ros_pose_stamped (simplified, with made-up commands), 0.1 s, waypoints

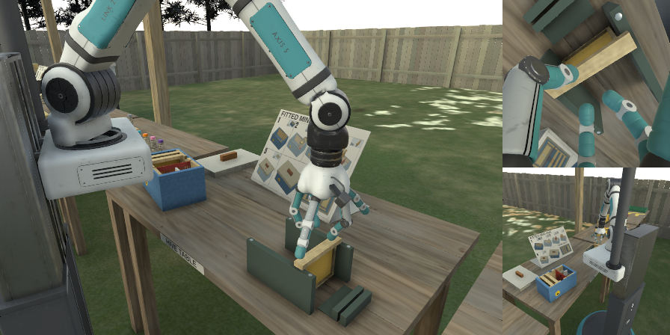R 454 -312 155, 0 1 -100, -27 96 1, 37, tips 0 -26 147, 113 -37 129, 16 22 147, -15 22 146, -113 -37 129. Base. Camera 57 -781 529, 42 83 -37, 89 -46 -1
pose: {position: {x: 0.4540, y: -0.3117, z: 0.1549}, orientation: {x: -0.137, y: 0.991, z: 0.005, w: 0.002}}
gripper: {position: 0.0374}
thumb: {thumb_x: 0.0000, thumb_y: -0.0265, thumb_z: 0.1466}
index: {index_x: 0.1126, index_y: -0.0368, index_z: 0.1291}
middle: {middle_x: 0.0160, middle_y: 0.0218, middle_z: 0.1468}
ring: {ring_x: -0.0153, ring_y: 0.0218, ring_z: 0.1464}
little: {little_x: -0.1125, little_y: -0.0367, little_z: 0.1291}
base: {forward: 0.0000, left: 0.0000, turn_left: 0.000}

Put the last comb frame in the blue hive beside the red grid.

pose: {position: {x: 0.4539, y: -0.3129, z: 0.1525}, orientation: {x: -0.137, y: 0.991, z: 0.001, w: 0.002}}
thumb: {thumb_x: 0.0000, thumb_y: -0.0266, thumb_z: 0.1466}
index: {index_x: 0.1131, index_y: -0.0371, index_z: 0.1296}
middle: {middle_x: 0.0161, middle_y: 0.0218, middle_z: 0.1468}
ring: {ring_x: -0.0154, ring_y: 0.0218, ring_z: 0.1464}
little: {little_x: -0.1126, little_y: -0.0368, little_z: 0.1290}
base: {forward: -0.0004, left: -0.0010, turn_left: 0.000}
